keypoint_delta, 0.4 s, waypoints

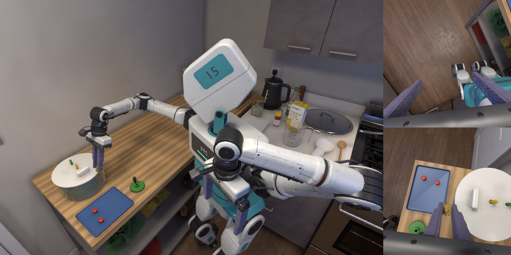R -462 732 739, -19 94 -28, -81 1 58, 21. L 77 578 388, 0 100 0, -53 0 85, 128. Base. Camera 919, -1 57 82, 100 2 0

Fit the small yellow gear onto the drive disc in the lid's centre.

R425478543482501512515500489 L500500500 B500500500
